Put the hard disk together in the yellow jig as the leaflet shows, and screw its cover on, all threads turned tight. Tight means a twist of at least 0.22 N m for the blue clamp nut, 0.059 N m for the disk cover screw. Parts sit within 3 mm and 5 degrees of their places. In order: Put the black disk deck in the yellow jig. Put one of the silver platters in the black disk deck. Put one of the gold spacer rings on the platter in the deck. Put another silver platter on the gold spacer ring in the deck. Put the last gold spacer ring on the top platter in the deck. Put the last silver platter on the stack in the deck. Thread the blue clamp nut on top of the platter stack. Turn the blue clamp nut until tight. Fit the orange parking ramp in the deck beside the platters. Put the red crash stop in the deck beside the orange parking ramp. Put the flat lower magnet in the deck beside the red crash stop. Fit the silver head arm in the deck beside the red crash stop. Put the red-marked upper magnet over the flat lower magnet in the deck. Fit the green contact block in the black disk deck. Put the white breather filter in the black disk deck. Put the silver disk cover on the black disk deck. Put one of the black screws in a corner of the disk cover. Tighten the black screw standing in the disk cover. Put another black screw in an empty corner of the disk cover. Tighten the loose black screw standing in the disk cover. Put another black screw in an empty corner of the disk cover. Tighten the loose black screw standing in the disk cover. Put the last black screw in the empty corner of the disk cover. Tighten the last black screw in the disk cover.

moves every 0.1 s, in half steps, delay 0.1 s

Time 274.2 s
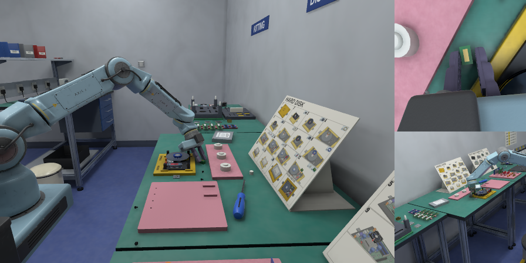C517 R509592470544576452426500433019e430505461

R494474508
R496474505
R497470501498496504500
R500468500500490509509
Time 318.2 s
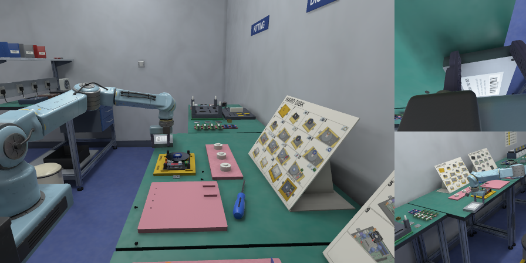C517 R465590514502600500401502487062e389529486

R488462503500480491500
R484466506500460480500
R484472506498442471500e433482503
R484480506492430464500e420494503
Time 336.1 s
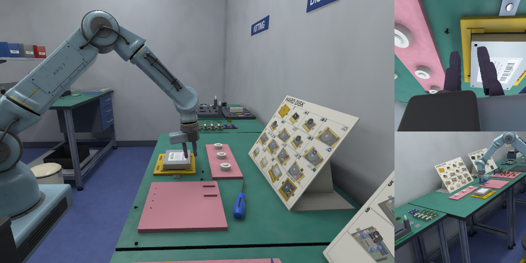C517 R500578447512599501401512488022e432475431

R521512487502560514500
R522522486501548512500
R521532487501534507500
R521536487500518504500
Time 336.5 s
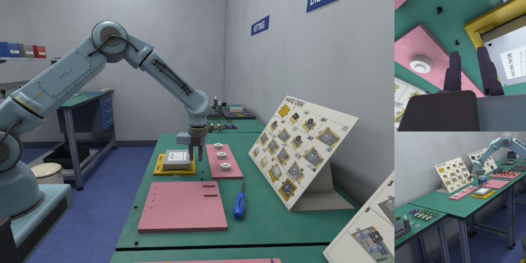C517 R505582444503600500404503528022e437482433

R517534490
R509522495
R503508499501500498500
R500500500
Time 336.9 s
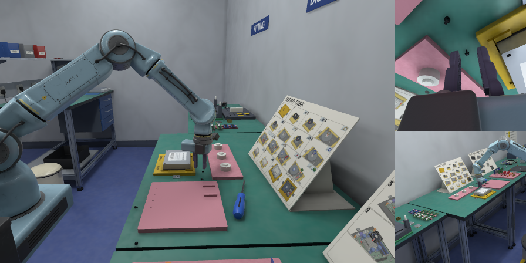C517 R508588442501600500406501533022e442487434

hold
R499500502500500500492
R503502512
R508506526499502502500
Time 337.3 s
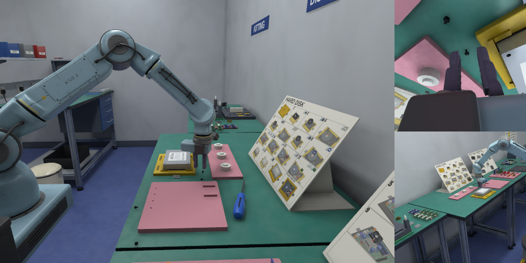C517 R508588443502600501406502533018e442487434

R508512530
R508518526
R504522515500502500500
R502524505
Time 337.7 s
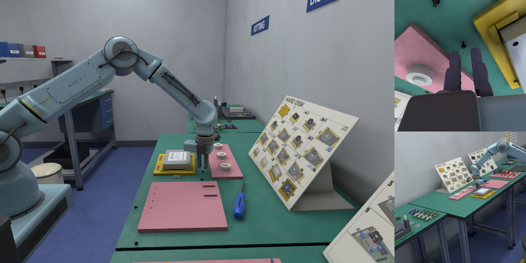C517 R509591449501600500406501534014e443492437

R500520500
R500514500
R500508500
hold
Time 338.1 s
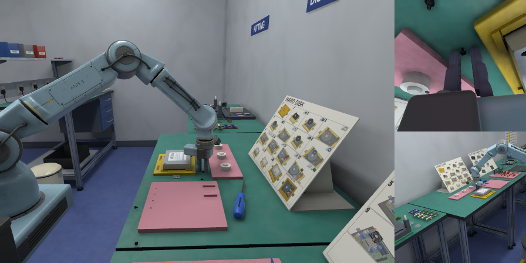C517 R509595449501600500406501535014e444494439

hold
R500500500498500499496
R498500499498498499486
R497500501
R500500500
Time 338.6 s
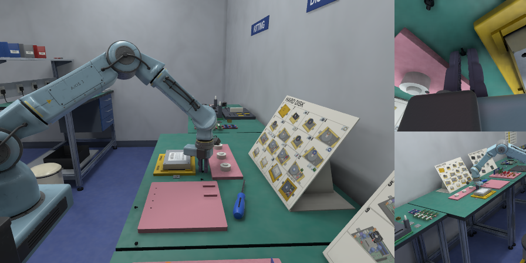C517 R509595449502600499406502534007e444494439

hold
hold
hold
R500484500
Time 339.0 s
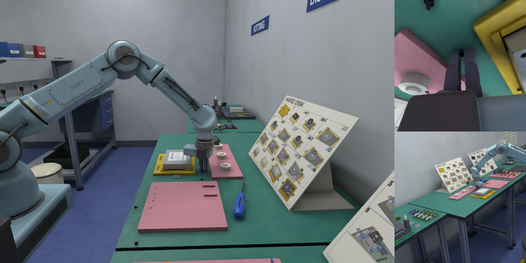C517 R509595449502600499406502534006e444494439

R498468499
R493456497502500501500
R486454496504498502500
R483454499514492504500
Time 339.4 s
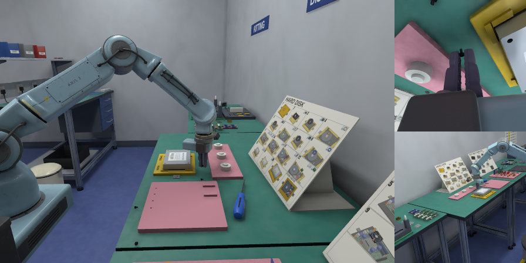C517 R508588448501600500406501534006e442491438

R480458500525486507500
R482470501540480509500
R482482505552474510500e534476395
R483488508558470508500e543490385
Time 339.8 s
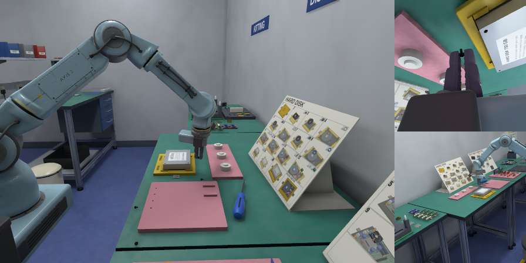C517 R504580449495597522403490521006e442482427

R484488506561472505500e544504388
R486488507565474503500
R485490504566474499500
R485494504565476496500
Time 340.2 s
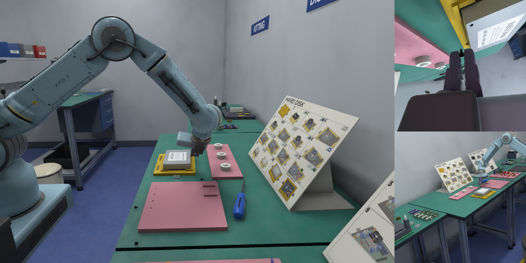C517 R500578450483578560402483494006e451482404

R486496502564480494500
R487500501561484492500
R486504498553488493500
R484512497539492496500
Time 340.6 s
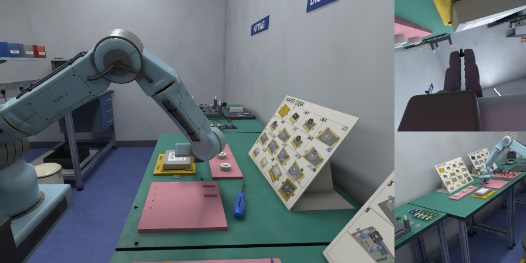C517 R497578450475546585403495474006e460492384

R486518496523496497500
R492514499
hold
R500500500500500500500
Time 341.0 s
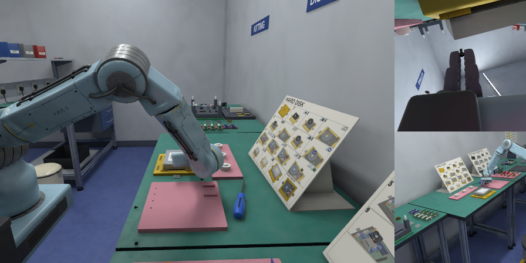C517 R495581450473533590404501471006e464501375

hold
hold
R498506499
R498512499
R500514500499500502500
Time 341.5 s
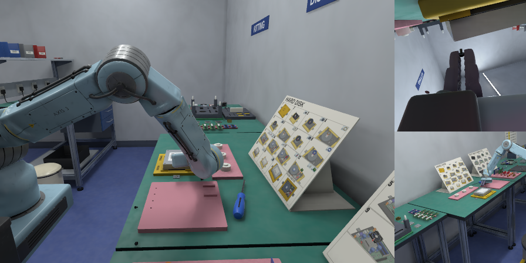C517 R494582450473533590404501471006e464502375

R500512500
hold
hold
hold
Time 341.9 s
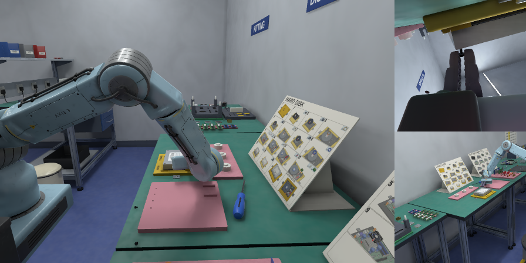C517 R494584450473533590404500471006e465503375

R500502500
R500506500
R500508500
R500508500
R500502500500500500500
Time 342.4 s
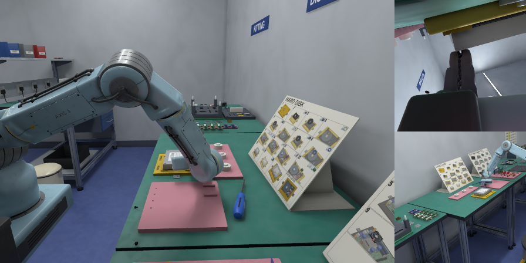C517 R494584450473533590404500471003e465504375

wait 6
R499504497
R500504500
hold
R499504502498500499500
hold
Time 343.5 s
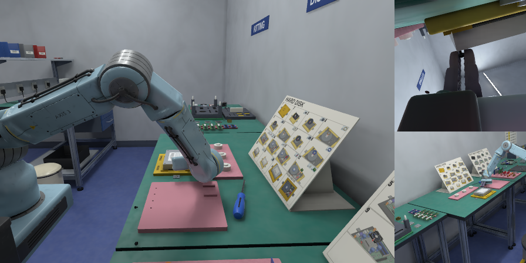C517 R495584450473533591404500471005e465504375

hold
R497504501
hold
R498504499
hold
R501504498
R500504500
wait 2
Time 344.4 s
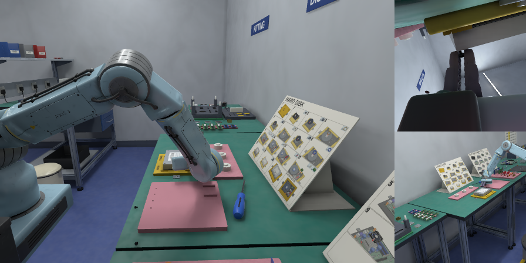C517 R494584450473533591404500471005e465504375

R500506500
hold
hold
R500504500
R500502500
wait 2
R498502499
hold
R499502502
R501502503
